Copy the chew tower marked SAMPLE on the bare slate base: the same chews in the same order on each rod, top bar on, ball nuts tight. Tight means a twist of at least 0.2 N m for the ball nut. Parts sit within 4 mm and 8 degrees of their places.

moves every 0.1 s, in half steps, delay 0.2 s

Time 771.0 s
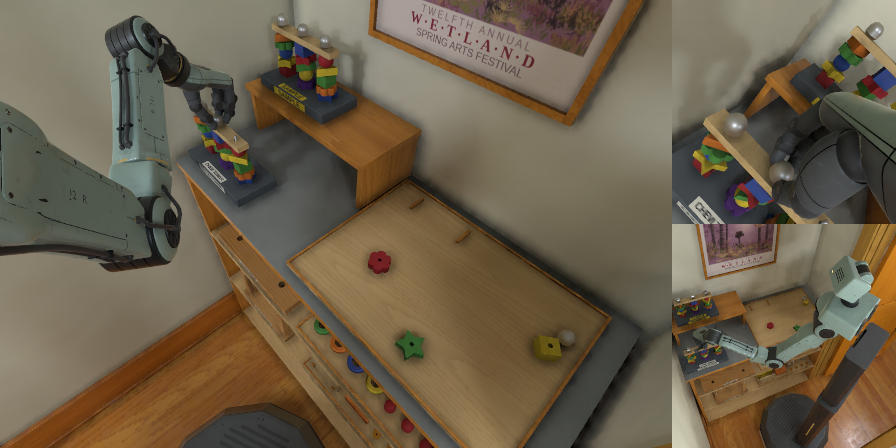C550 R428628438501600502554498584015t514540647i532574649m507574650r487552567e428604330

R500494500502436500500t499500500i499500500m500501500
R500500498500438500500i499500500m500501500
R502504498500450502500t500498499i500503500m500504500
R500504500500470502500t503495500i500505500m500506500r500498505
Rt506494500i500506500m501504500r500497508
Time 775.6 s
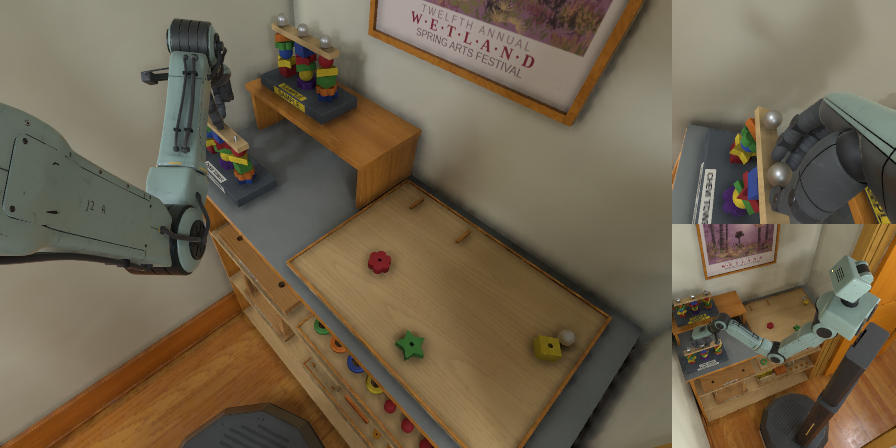C550 R428627438500600503479497598028t516533648i531579649m507580650r487550572e437605329

Rt503502501i500499501m501496500r500499506
Rt502506500i500495500m500493500
Ri500494500m500494500
Rt500505500i500493500m500499500
Rt500499500i500496500m500498499
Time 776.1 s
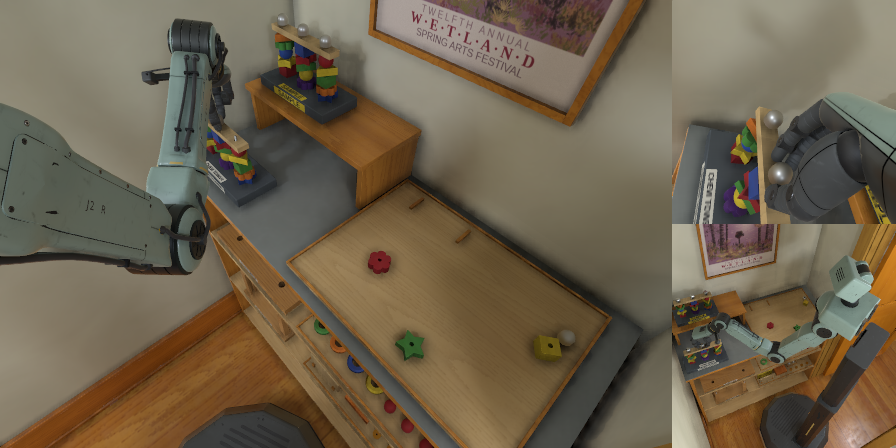C550 R428627438499600503479497598022t519536649i531577650m508577651r487548580e437605329

Rt501511497i499494498m500492497r500500498
Rt502521493i498490496m499487495r500500496
Rt503526491i498488495m499486494
R500500498500506500500t502524492i498489496r500500496
R500500498500514500500t502521493i498490497m500488495r500500497
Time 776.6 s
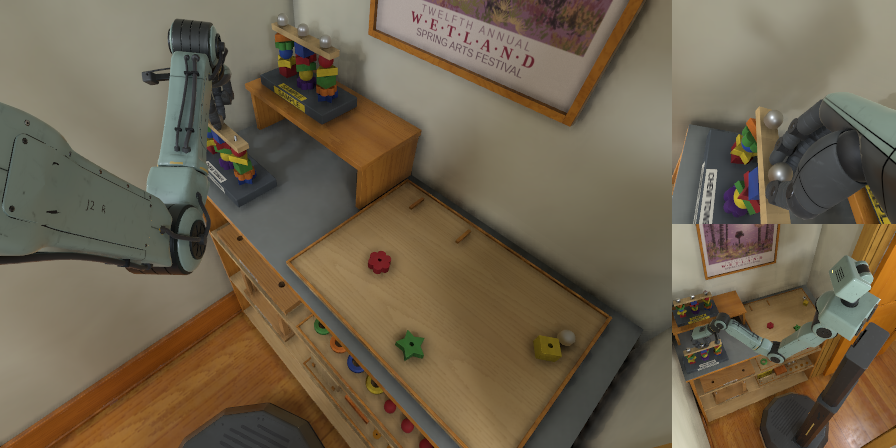C550 R428627438499600502479497598017t520538648i531573650m508575650r487549577e437605329

R500500498500530500500r500500497
R500500500500550500500t503522492i498490496r500501497
R500500500500562500500t505525491i497488495m499486494r500501497
R500498500500566500500t507528489i497487495m499484493r500501497
R500498500500560498500t510529489m499482492r500501497
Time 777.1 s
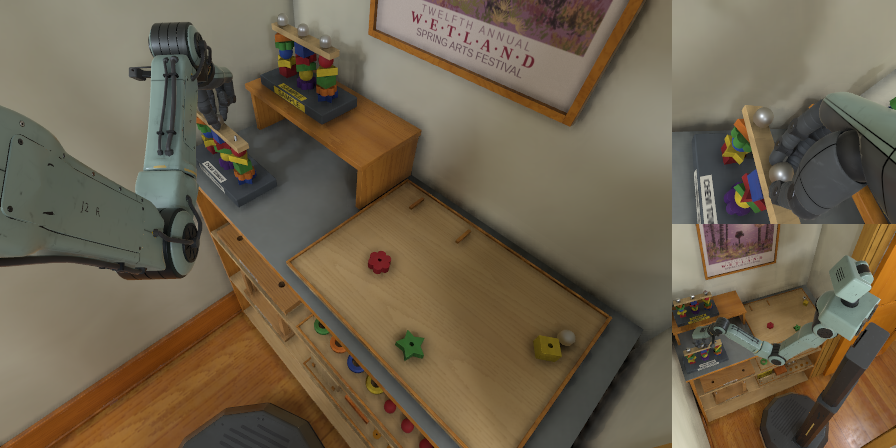C550 R428628438500600502514498599015t515540647i531572649m508576650r487549571e433605327

R502498500500548498500t512529489r500501497
R502496498500532500500r500501498
R502496498500516500500
Rt514529489r500501499
hold
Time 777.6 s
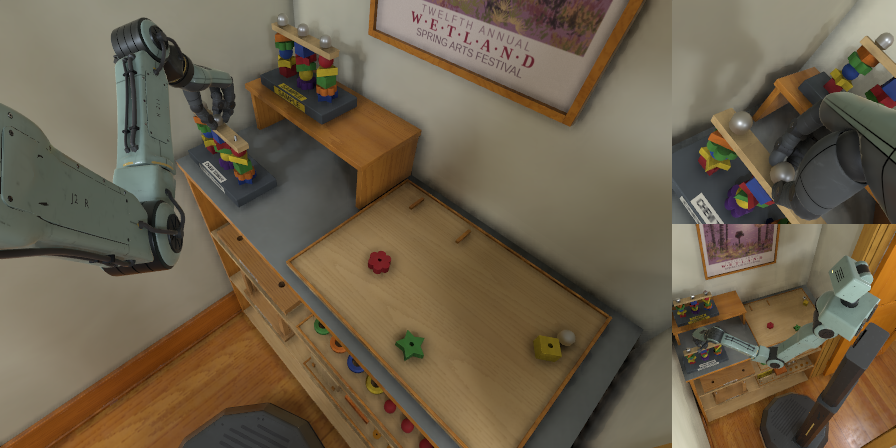C550 R427628438501600503549497587015t513540647i532571649m509576650r487551568e429604329

hold
Rt507515496i498494498m499491497
Rt499500500i500499500m500499500
Ri500501500m500501500
R504498498t500499500
Ri499501499m500500499
Rt500500499m500501499
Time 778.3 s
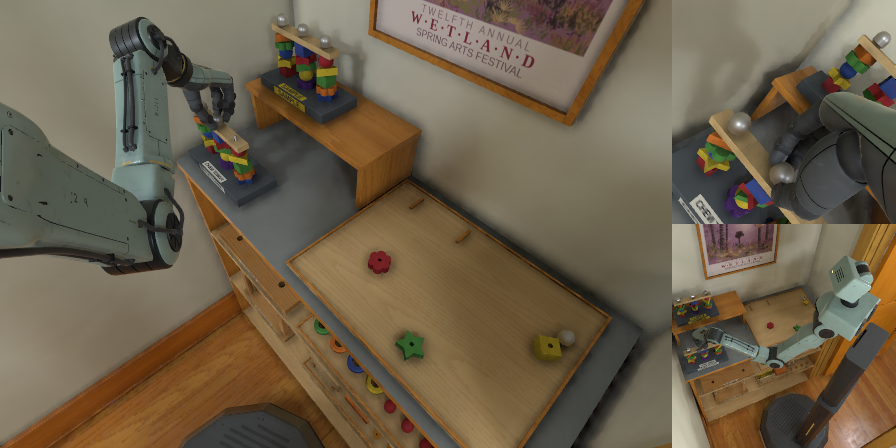C550 R428627438501600503550497587019t513537648i532573650m509577651r487552567e429604329

Rt501496500i500504500m500505500r500499501
Rt504491500i499509500m500508500r500498506
Rt505491501i499511500m500506500r500497508
Rt504495501i499507501m500502500r500497508
Ri500501501r500499506
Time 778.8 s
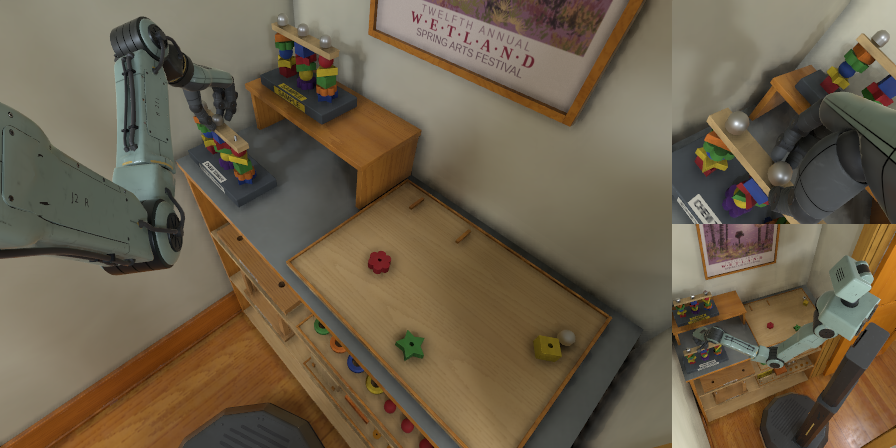C550 R428627438501600502550497586032t516531648i531581649m509583650r487550571e429604329

Rt501500500r500500504
Rr500501503
Rt501500500
R500486500r500500501
R500464498
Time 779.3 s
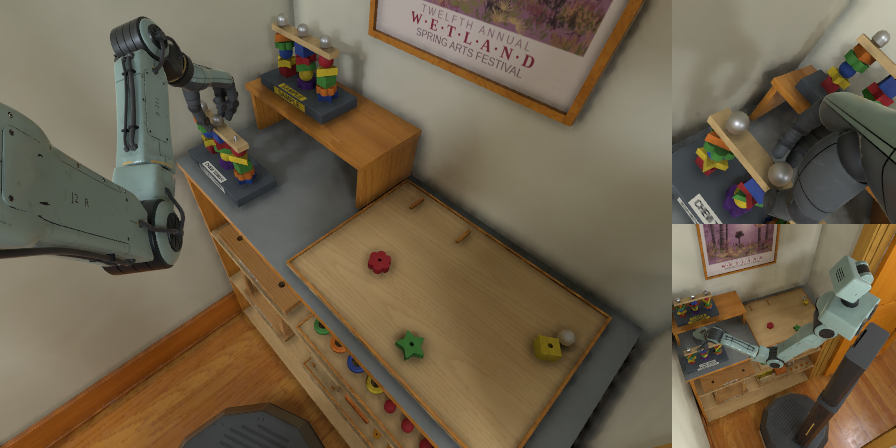C550 R428627438501600502550497587037t519528648i531584650m509584650r487549579e429604330

R518452488500504500500
R546456469498514500500
R568470454498522500500
R583486443500526500500
R592498438500528498500
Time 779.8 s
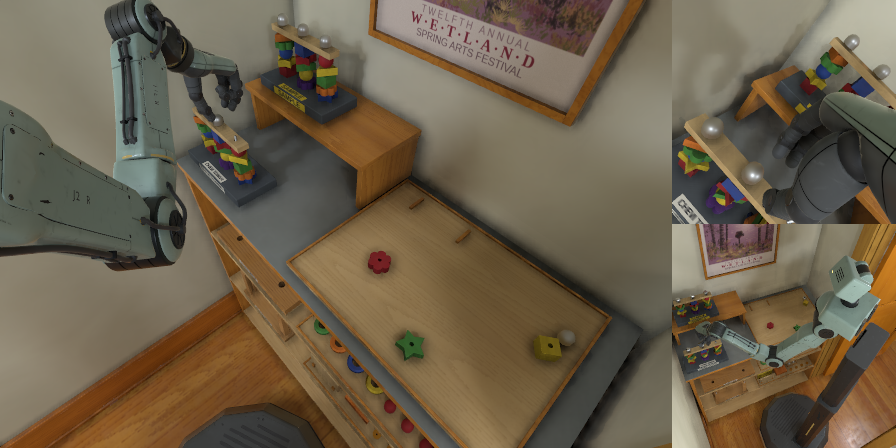C550 R437617432501600502558497581037t519528649i531584650m509584650r487548580e431604329

R594502437498528498500
R592504438498528498500
R592506440500528498500
R592508438498528498500
R592510436498528498500
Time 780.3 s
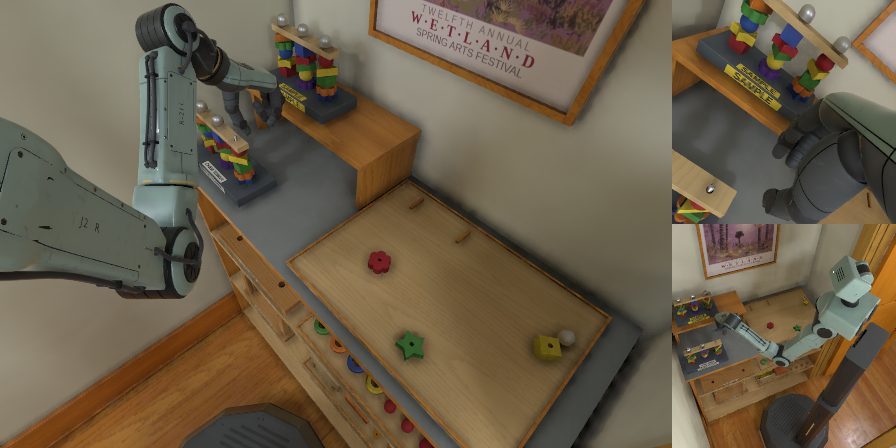C550 R462617415502600503577496564037t519528649i531584650m509584650r487548580e437609319

R592512438498528498500
R592514438498530498500
R590516440498530498500
R590520440498528498500
R590522440498528498500
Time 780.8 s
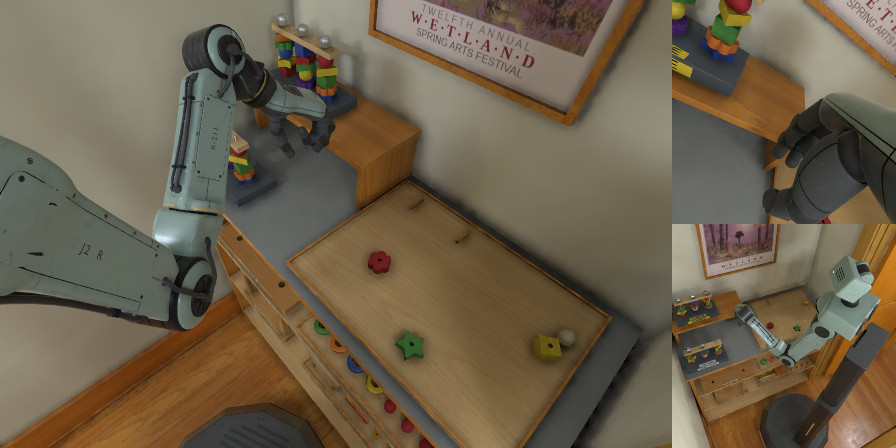C550 R484620399503600502590496543037t519528649i531584650m509584650r487548580e442611312

R590522440500528498500
R590520440500528496500
R590522438498528496500
R590522440498528498500
R590522440498528498500
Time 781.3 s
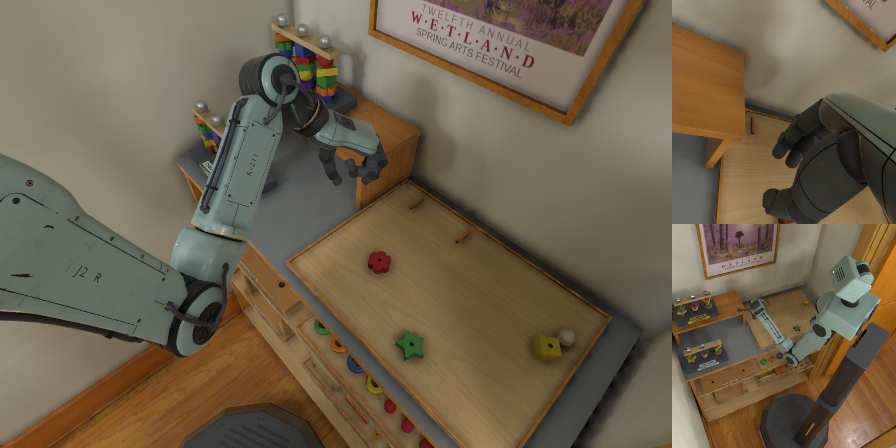C550 R512626381504600500599495515037t519528649i531584650m509584650r487548580e447613305

R590522440498528496500
R590522440498528496500
R590522440498528498500
R590522440498528498500
R590522440500526496500
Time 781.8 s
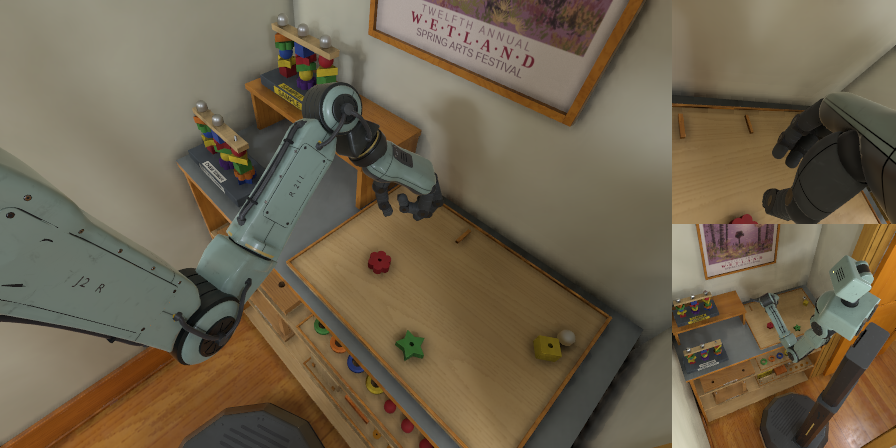C550 R534632366505600499599495491037t519528649i531584650m509584650r487548580e452612303

R590522440500526496500
R590520440498528496500
R591520442498528498500
R591522442498528498500
R590522440498528496500
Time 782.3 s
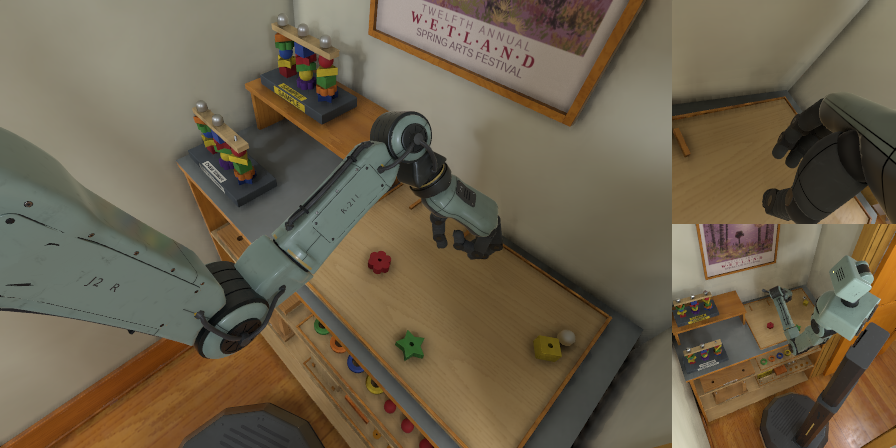C550 R561638347505600497593494463037t519528649i531584650m509584650r487548580e464609305

R590520440498528496500
R590520440500528496500
R590520440500528498500
R590522440498526498500
R587520444498526496500
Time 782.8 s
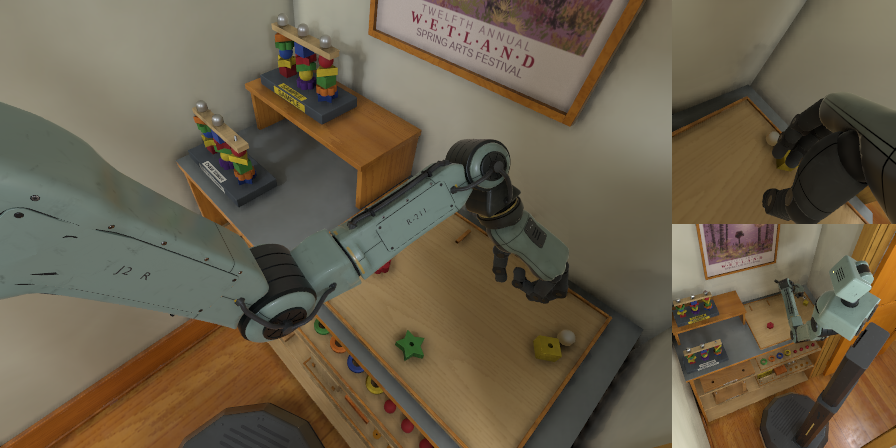C550 R586644330505600495580493440037t519528649i531584650m509584650r487548580e481602307

R580518449498524496500
R565520459500520498500
R541526473500512498500
R520526486500506498500
R506514497
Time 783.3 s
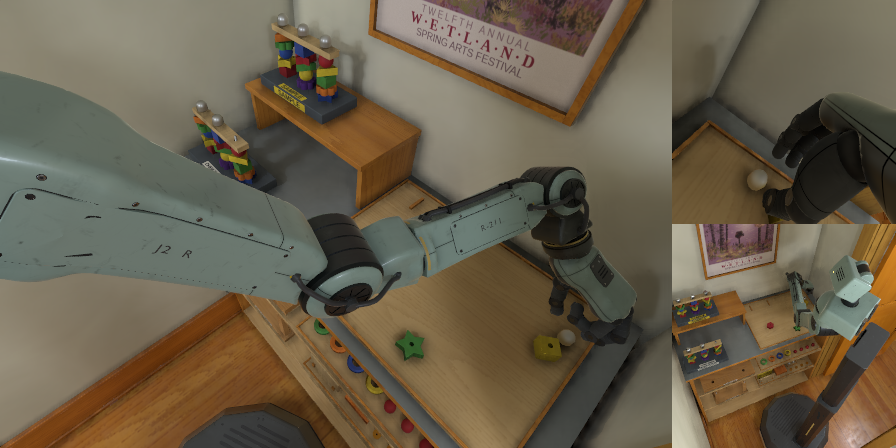C550 R604650318504600494567492426037t519528649i531584650m509584650r487548580e497591308

hold
R500500502498500498500
hold
R500500500
hold
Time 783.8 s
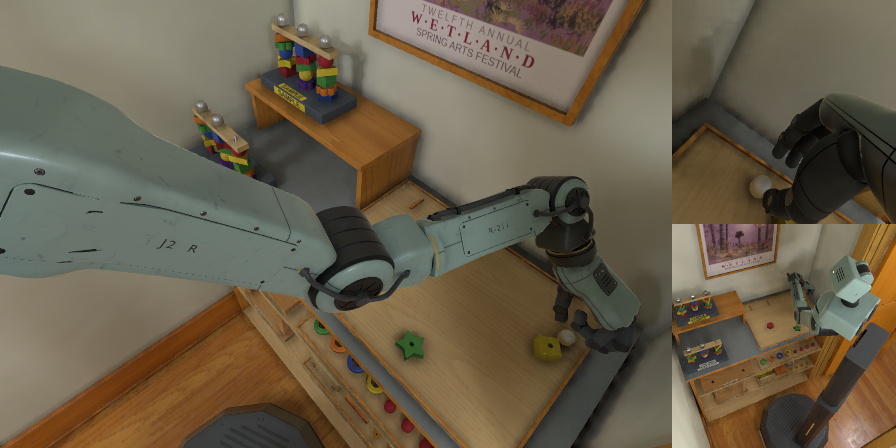C550 R606653317505600493565491425037t519528649i531584650m509584650r487548580e500589309

hold
R500498500
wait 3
R500514502
R500528502
R500536502
R500538502502500500500
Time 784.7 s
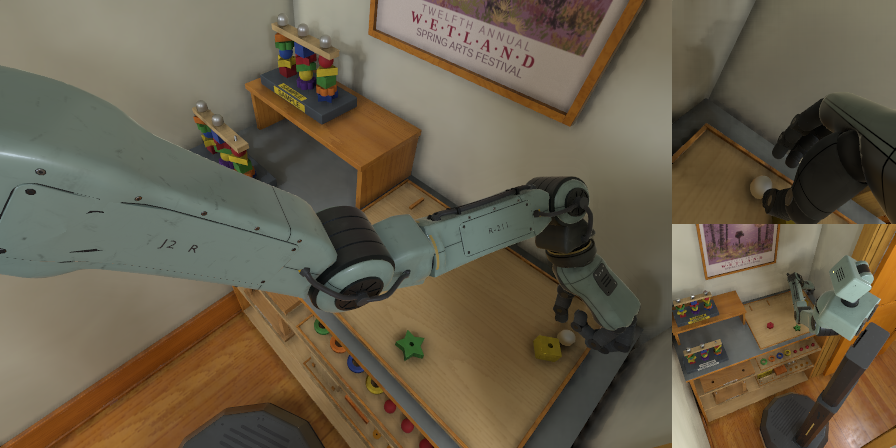C550 R606655317505600493565491425037t519528649i531584650m509584650r487548580e501588309

R500534502
R500524500
R498512500
R498504500
hold
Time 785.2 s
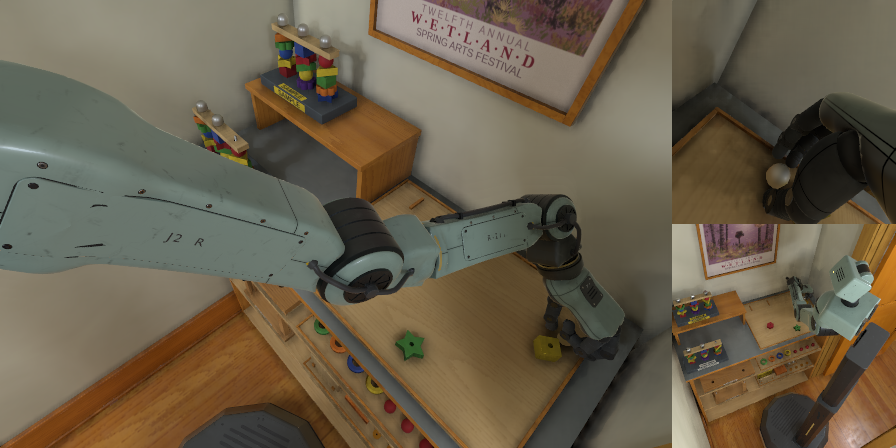C550 R606663318505600494565492425037t519528649i531584650m509584650r487548580e503586310

hold
R500504500
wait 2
R500506498t500501501i500497500m499498500
Rt500505500i500494500m499494500
Ri500494500
Rt500506500i500493500m500494500
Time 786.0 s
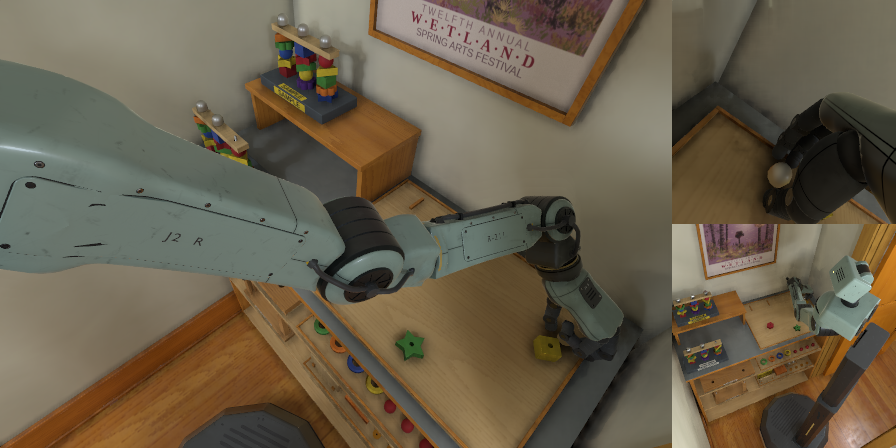C550 R606663318505600494565492425035t519528649i531582650m508583650r487548580e503586310

Rt500506500m500495500
Rt500506500
R498506498t501503499m500499499
Rt501507498i499495499m500497499r500500499
R500502498t501510497i499494498m500495498r500500496
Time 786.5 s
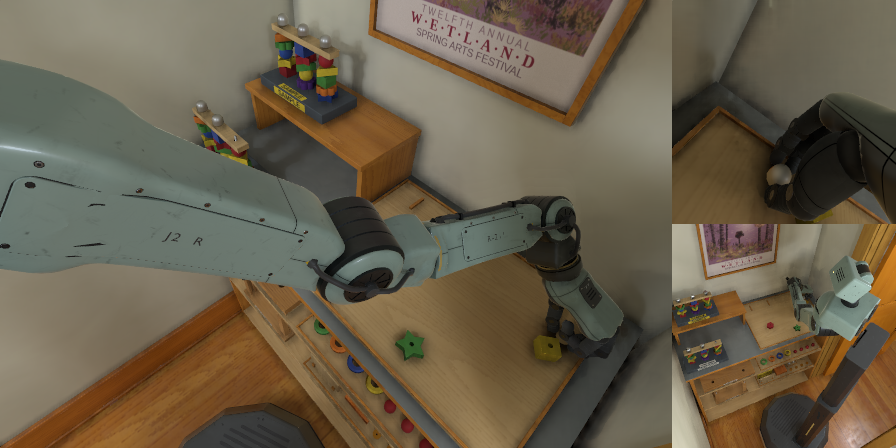C550 R606663318505600494566492425022t519533649i531574650m508575650r487548580e503586310

R498482500t501513497i499493498m500494498
R496458504498496500500t501513497i499493498r500500496
R482456514500488498500t501511497i499495498r500500497
R467466522500480500500i499494498r500500497
R457474527498474500500r500501497
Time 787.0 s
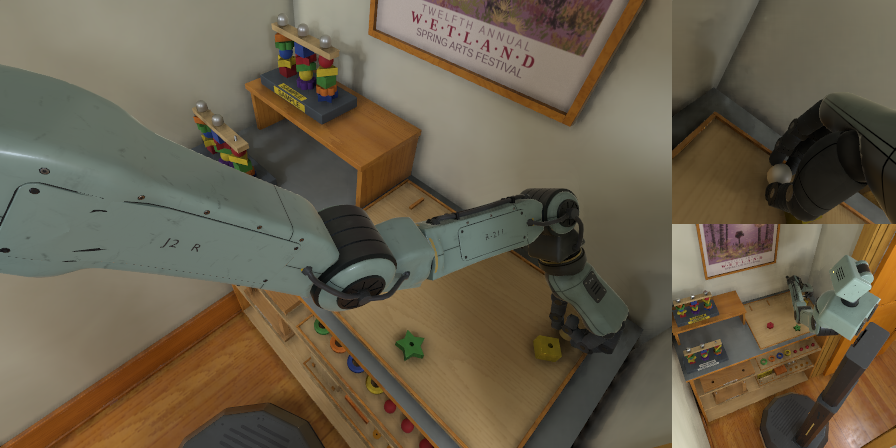C550 R604657319506600494568492428019t519535648i531572650m508574650r487548574e498591308

R450478534500468500500t501510498r500501497
R443482536500464500500
R441484537500462500500t501511497r500501497
R441484539500462502500
R441484539500462502500t501510498i499495499r500501498
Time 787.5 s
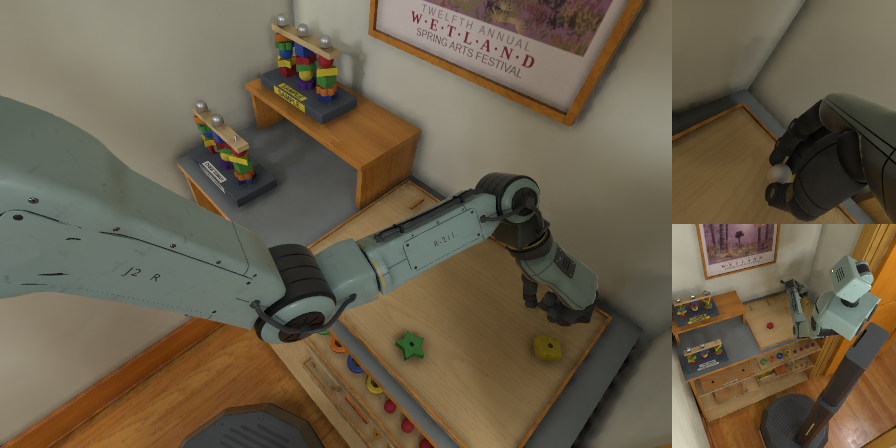C550 R592651327508600495585491449019t519535648i531572650m508574649r487550571e484601305

R443484542502462500500m500496498r500501498
R443484540502462500500
R443484540500462500500t501509498i499496499m500496499r500501499
R441484539500462502500t501507498m500497499
R441484539502462502500t501506499i499497499
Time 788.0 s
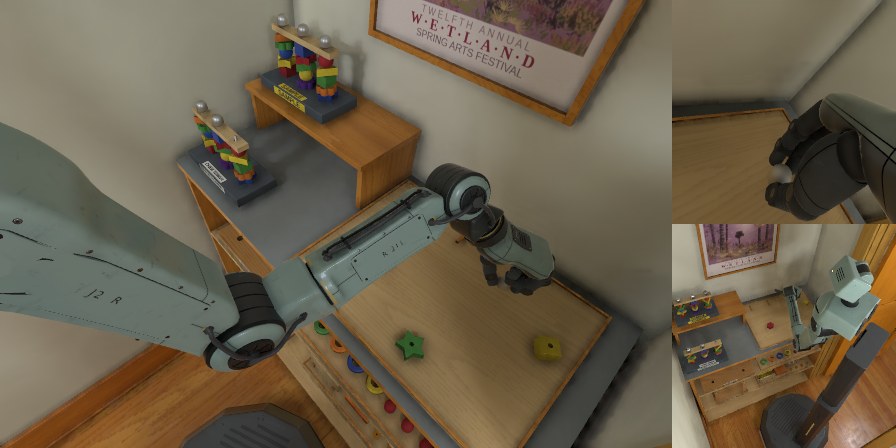C550 R574646339509600498599491486019t519535649i531572650m508574649r487551567e465610299

R443484540502462502500t501505499m500498499r500500501
R443484540500462500500r500499502
R443484540502462500500i500498499r500499503
R441484539502462502500
R443484540500462502500
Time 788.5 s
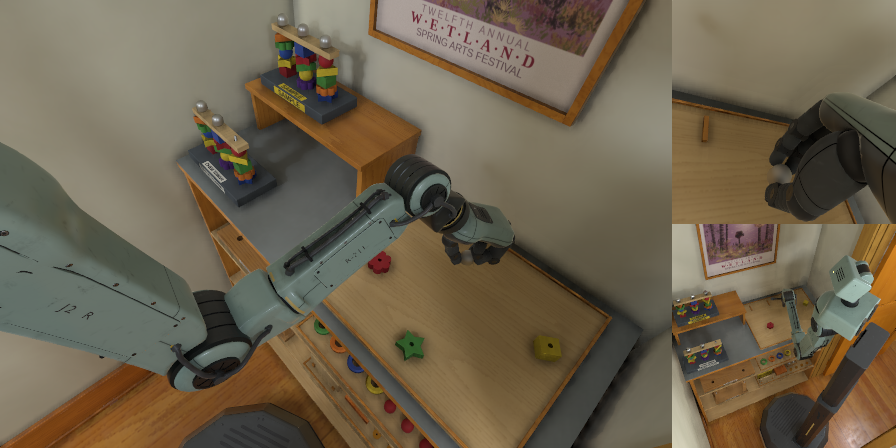C550 R558641350509600502597491522020t519534649i531573650m508574650r487551569e455613294

R443484540500462502500t501507498i499497499m500497499
R443484542502462502500i499496499r500500499
R443484542502462502500t501508498m500496499
R443484540502462502500t501509498i499495499r500501498
R443484540502462502500t501510498m499495498
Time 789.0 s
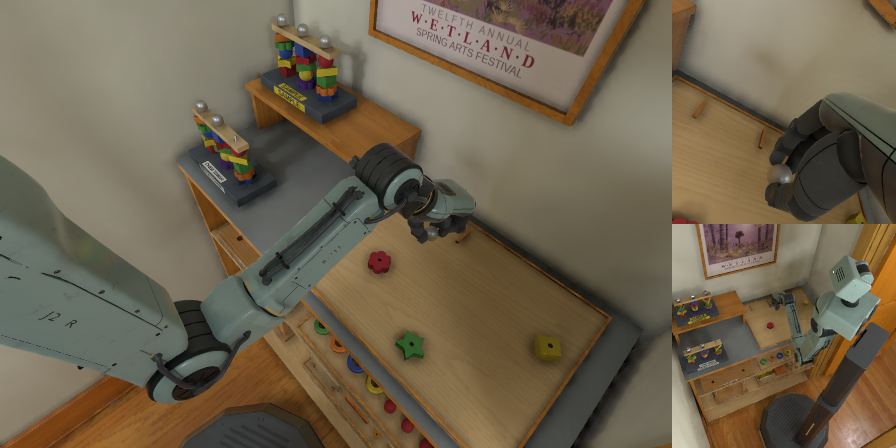C550 R544637360508600504585491552020t519535648i531573650m508574650r487551570e451614292

R443484540502462502500
R443484540500462502500t501509498r500500499
R443484540500462502500t501507499m500497499
R443484542502462502500i499496499
R443484542502462502500t501506499
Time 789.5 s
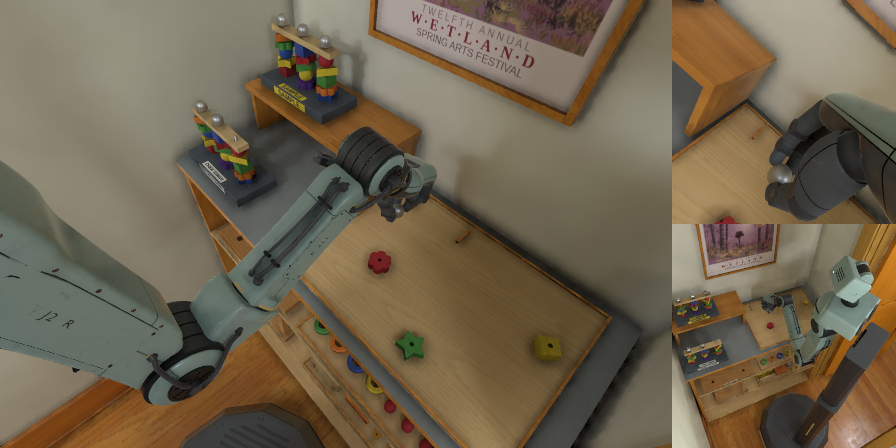C550 R526632372506600506558492581019t519535649i531572650m508574650r487552568e449615292

R443484542500462502500t501505498i500497499m500498499r500500501
R443482540500462502500t500504499i500498499m500499500r500499502
R443482542502462502500t500503499r500499504
R443484542502462502500t500506499i499497499m500498499
R443484542500462502500t501508498i499496499m500496498r500500501
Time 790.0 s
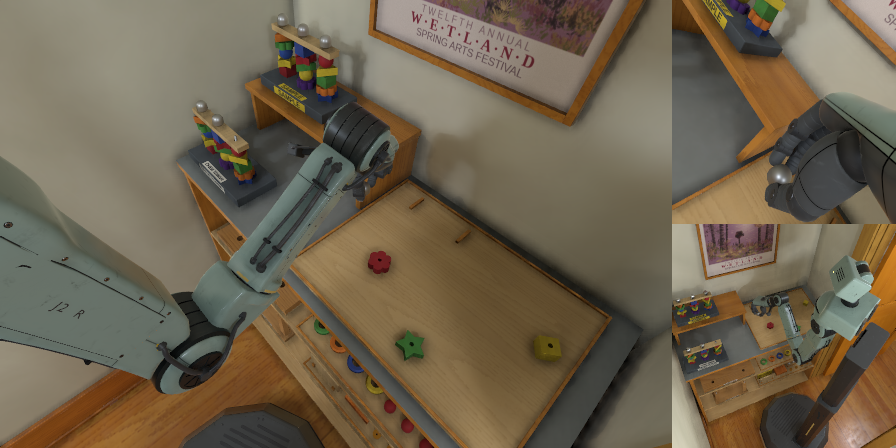C550 R510627383503600508525491596020t519534649i531573650m508574650r487551570e451614296

R445482542500462502500r500500498
R443482542502462502500t501509498r500501497
R443484542502462502500i499495499
R443486540500462502500m500496499
R445488540500462502500r500500499
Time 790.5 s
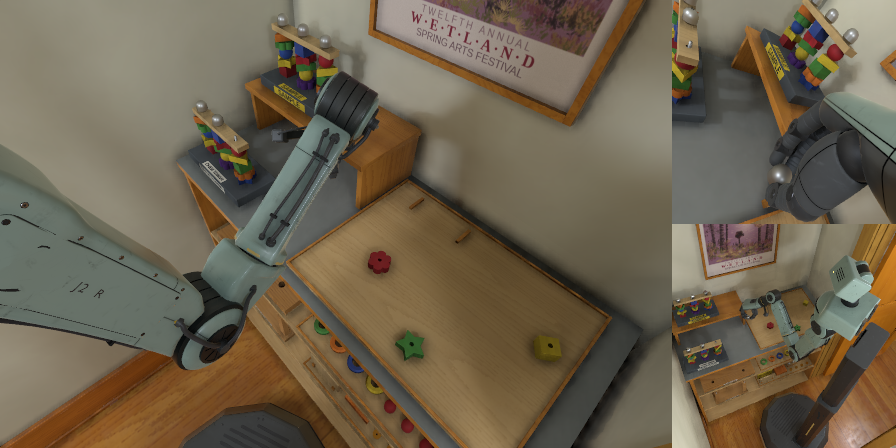C550 R495623393500600509493491599019t519535648i531572650m508574649r487551569e453613302

R443490542500462502500t501508499
R443492542500462502500t501507499i499496499m500497499
R443492542502464502500t501506499i499497499m500498499
R443494542502464502500t501504499i500498499r500500502
R443496540500462502500t501503499m500499499r500499503
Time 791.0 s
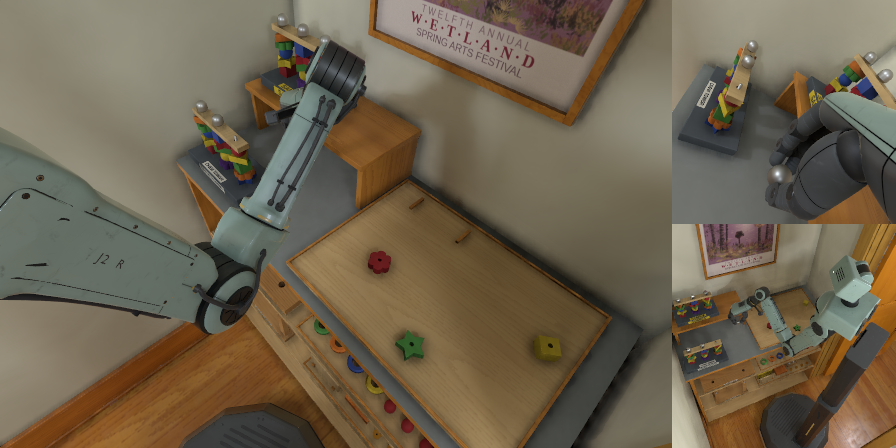C550 R479621404497600508458492590019t519535649i531572650m508574650r487551568e457609312

R445498540500462500500i500498499r500499504
R443498540500462500500r500499504
R443498540502464502500t501506499m500498499r500499503
R443498540502464502500t501509498i499496499m500496499r499500500
R443500540500462500500t501510498i499495499r500501497
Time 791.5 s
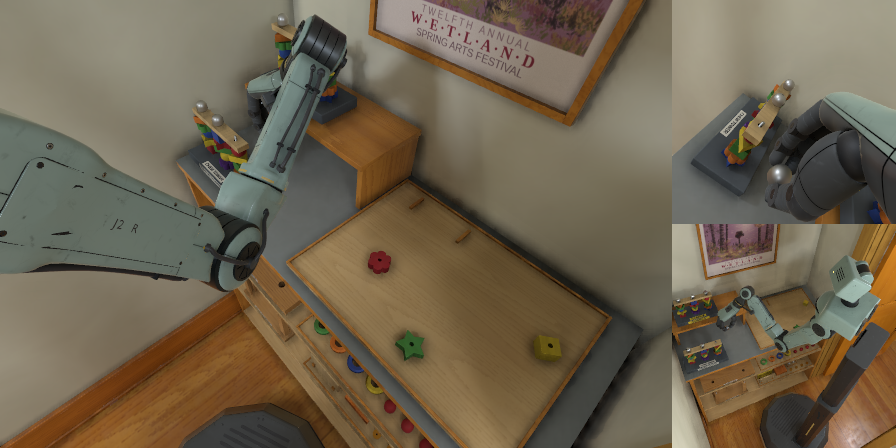C550 R463620415494600506428492569020t519534649i531572650m508574649r487550572e458604324

R445498540500464500500t501509498
R447498536500466502500r500501497
R454498531502470502500t501506499i499496499m500497499r500501498
R465498524502478500500t501505499i499497499m500498499r500500499
R478498516500486500500t501504499r500499501
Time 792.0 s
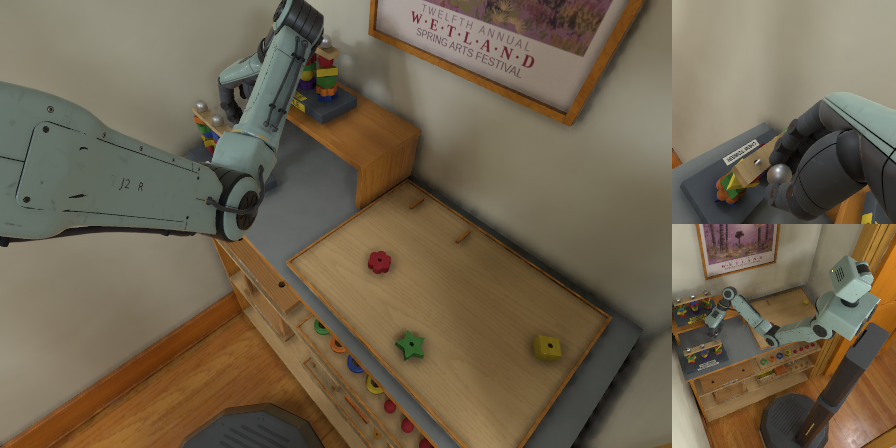C550 R447620427492600503408491538019t519535649i531572650m508574650r486551569e456595341

R489498507t501504499i499498499r500499502
Rt501503499r500499503
R500500498502500500500t501504499r500499503
Rt500505499i500497499
Rt500507499
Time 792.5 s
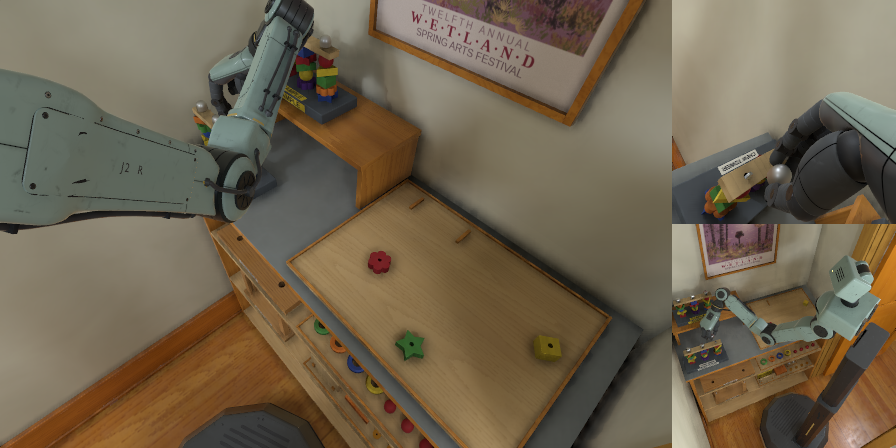C550 R444620429492600503406491532020t519534649i531573650m508574650r486550571e455593345

R498500496i500496499m500497499r500501498
R492502481
R487506470i499497499r500501497
R489510475t501505499m500498500r500500499
R494514485t501504499i499498500m500499500
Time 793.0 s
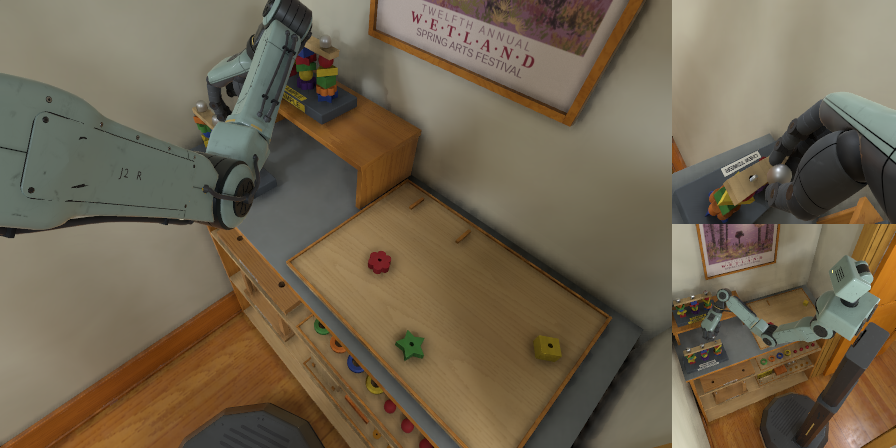C550 R442621425492600503406491532019t519535649i531572650m508574650r486551570e454595341

R497516494r500499502
R498516500
R500516500t501503499r500499502
R500512500r500500502
R500506500i500498499r500500503
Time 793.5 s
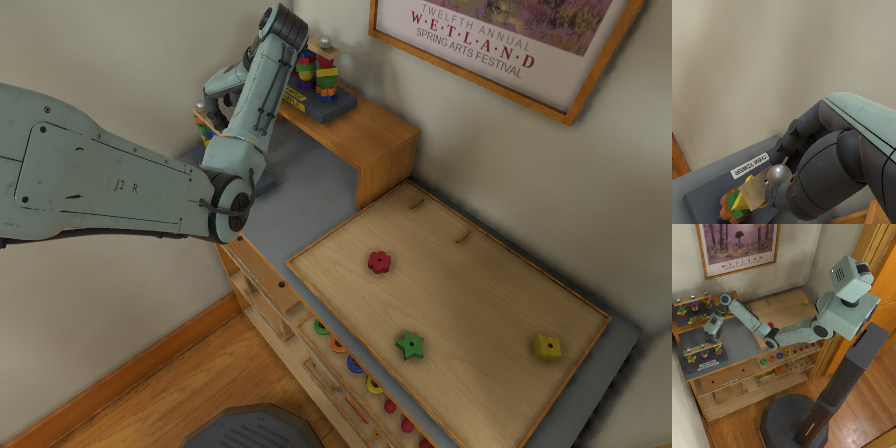C550 R441625423492600503406491532020t519534649i531573651m508574650r486550572e453597338

hold
Rt500506499m500498499r500500501
Rt500507499i499497499m500497499r500500499
R500500500500510500500t500508499i499496499r500501497
R500500500500534500500
R500500500500558500500t500506498i499497499r500501497
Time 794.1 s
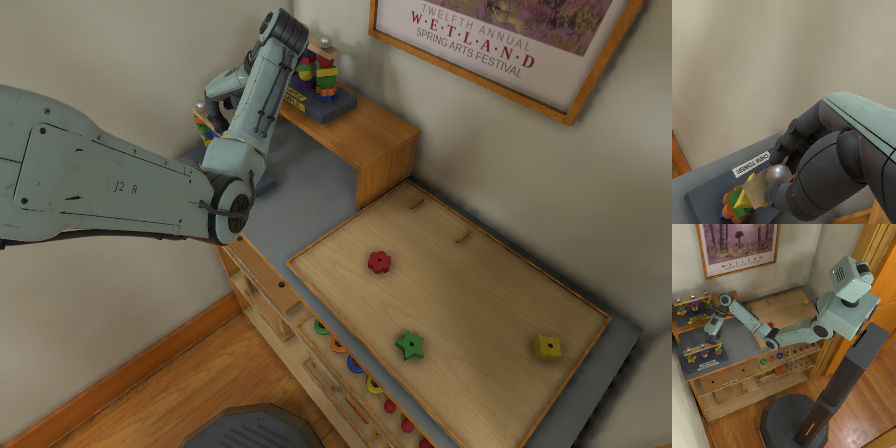C550 R441626423492600503406491532020t519534649i531572650m508574650r486550574e453598338

R500500500500574500500t500504499m500499499
R500500500500582500500i499498499r500499500
R500500500502580500500t501503499r500499502
R500500500502576500500t501505499
R500500500500572500500t501507498i499496499m500497499
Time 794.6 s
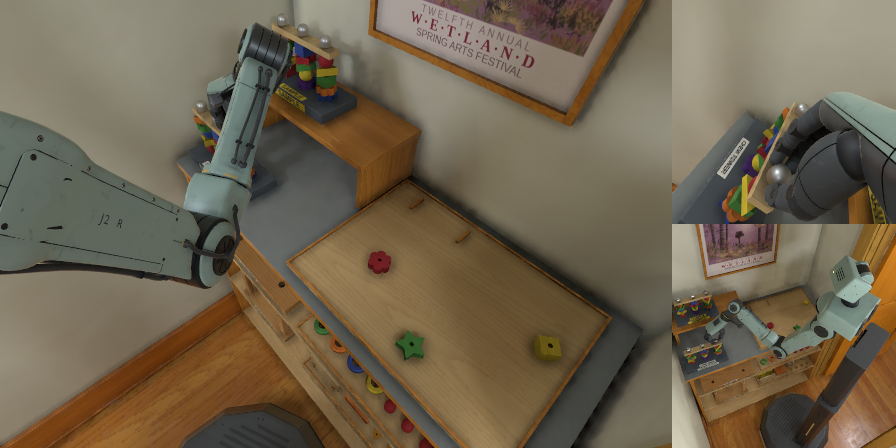C550 R441626423494600506438492578020t519534649i531573650m508574650r486551571e447606324

R500500500500570498500t501510498i499495499m500496499r500501498
R500500500500570498500t501510498i499494499r500501497
R500500500500570498500r500501497
R500500500500572500500t501508498i499495498r500501497
R500500500500572500500t501506499i499496499m499498500
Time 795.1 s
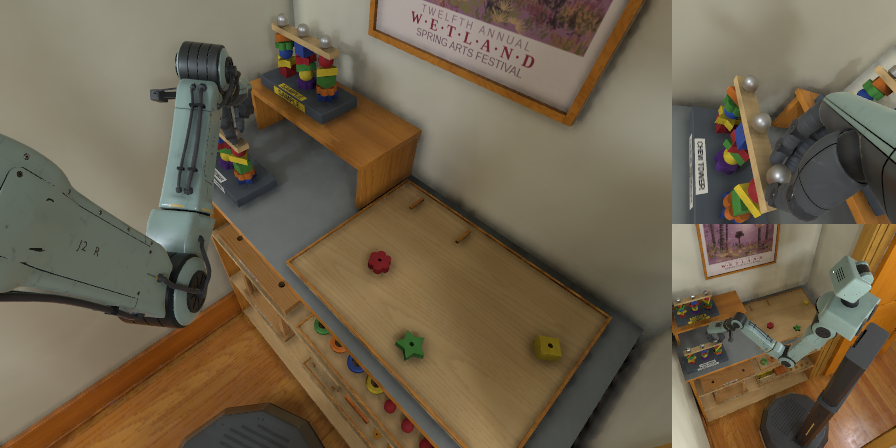C550 R441626423500600509503491600019t519535649i531573650m508574650r486551571e439611312

R500500500500572498500t501505499i500497499r500499500
R500500500498574498500t501504499i500498499m500499499r500499502
R500502500498578500500t501503499m500499499r500499504
R500500502498582500500m500500499r500499504
R500500502498578498500t501504499m500499499r500499504
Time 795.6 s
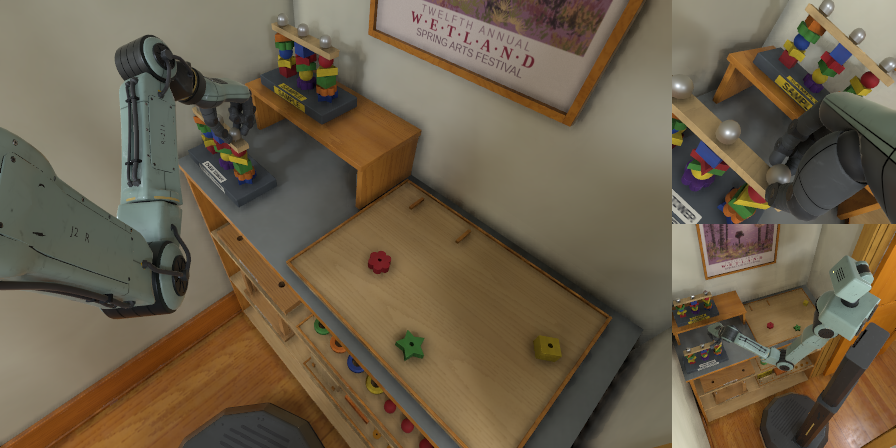C550 R441626423506600507572491569020t519535649i532573650m508574650r486550569e430608320

R500500502498570498500t502508498i499496499m500497499r500500501
R500498500498550500500t502512498i498494499m500495499r500501498
R500498500498522500500t502513497i498494498r500501497
Rm500495498r500501497
Rt502509498i499495498m500496498r500501497
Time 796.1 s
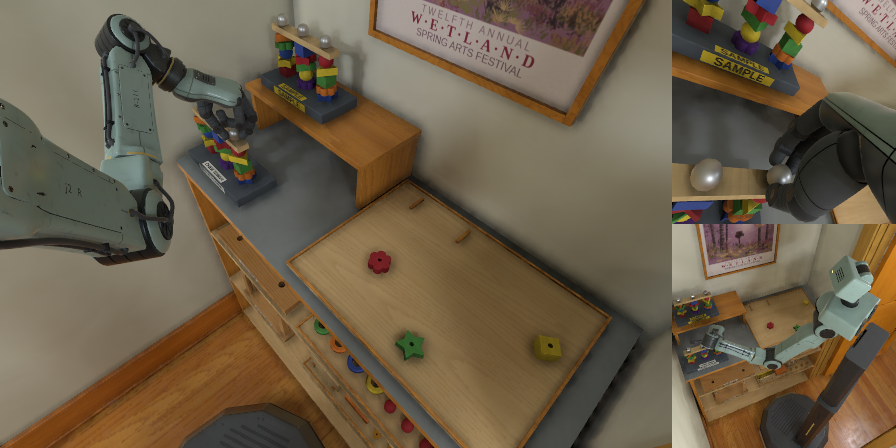C550 R441626423509600502598491516019t519535649i531572650m508573650r486550572e424601334

Rt502507499i499496499m500498499
R500500498500498502500t501504499i500498499r500500499
R498500500500496502500t500501500i500499500m500500501r500499502
R498500498500484500500t499500500i499500500m500501500
R498502498500466500500t500499500i500501500
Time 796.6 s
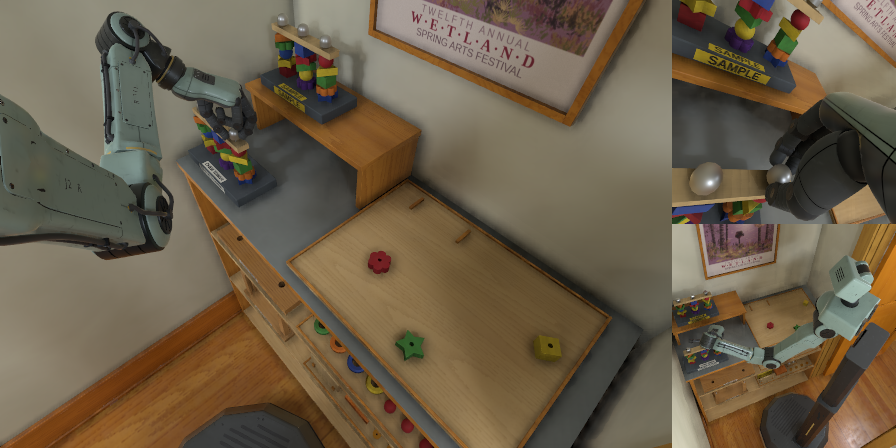C550 R441626423508600502598491517019t519535649i531573650m508574650r486551568e425601334

R498502498500446502500
R500500498500426502500t500498500i500501500m500501500
R502500496500418502500t500496500i500503500m500503500
R502500496500420502500t500498500m500503500
R502500498500424502500
